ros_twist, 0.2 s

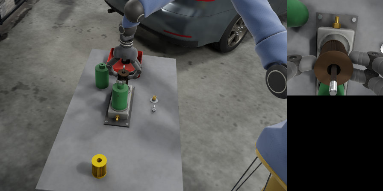R 524 -738 135, 1 -1 -100, -90 44 -1, 47, tips 0 -39 163, 15 30 160, -15 30 160. Base. Camera 926 240 928, -36 -67 -65, -91 39 10

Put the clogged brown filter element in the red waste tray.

twist: {linear: {x: 0.003, y: -0.002, z: 0.227}, angular: {x: 0.00, y: 0.00, z: 0.00}}
gripper: {position: 0.032}
thumb: {thumb_x: 0.000, thumb_y: 0.000, thumb_z: 0.000}
index: {index_x: 0.000, index_y: 0.000, index_z: 0.000}
middle: {middle_x: 0.000, middle_y: 0.000, middle_z: 0.000}
cmd_vel: {linear: {x: 0.000, y: 0.000}, angular: {z: 0.00}}
